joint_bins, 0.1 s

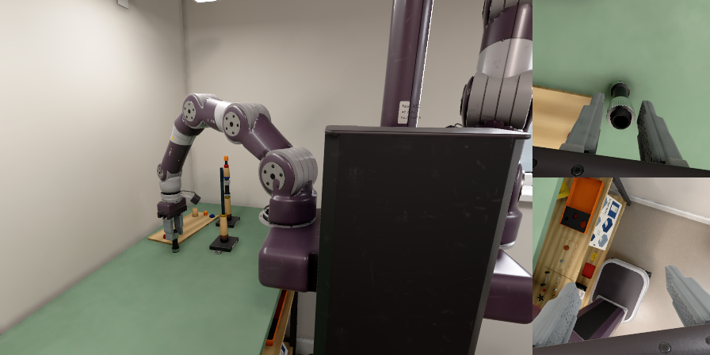R joints 27 -17 17 139 38 44 95, 286 -193 288, 24 36 -90, 51 -84 -20, 94. L joints 64 51 18 75 -1 37 20, 266 614 67, -2 0 -100, -99 13 2, 39. Torso joints 798. Base. Camera -539 104 504, 94 21 -25, 22 -98 0

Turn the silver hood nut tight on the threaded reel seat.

128 128 128 128 128 128 128 255 127 129 127 126 128 131 171 105 128 128 128 128
